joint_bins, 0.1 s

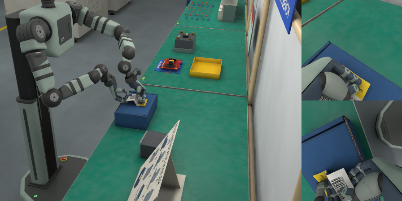R joints 18 19 130 112 26 78 65, 464 -14 109, 92 27 -29, -28 -7 -96, 15, tips 13 25 104, 17 56 105, 3 49 104, -11 52 102. L joints 69 11 91 81 67 46 50, 537 -16 96, 31 -61 -73, -40 -78 48, 0, tips 10 -35 100, 19 -39 105, 2 -40 104, -9 -37 100. Torso joints 839. Base. Camera 935 -1533 940, -20 86 -47, 97 24 2

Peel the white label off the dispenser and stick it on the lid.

127 129 126 131 127 129 129 51 128 128 128 128 127 128 128 129 128 128 128 128 128 128 128 129 129 128 129 1 128 128 128 128 128 128 128 128 128 128 128 128 128 128 128 128
